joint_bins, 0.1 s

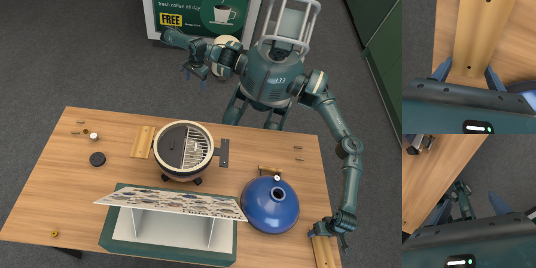R joints 136 80 -96 133 -56 113 -105, 255 -304 1001, 0 -1 -100, -26 -97 1, 85. L joints 86 43 -94 39 -87 82 -159, 587 473 773, 2 0 -100, 44 -90 0, 73. Torso joints 257. Base. Camera 1056 72 1879, -52 -21 -83, -45 89 5

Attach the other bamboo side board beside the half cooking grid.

128 128 128 128 128 128 128 197 128 128 128 127 129 128 127 148 128 128 128 128
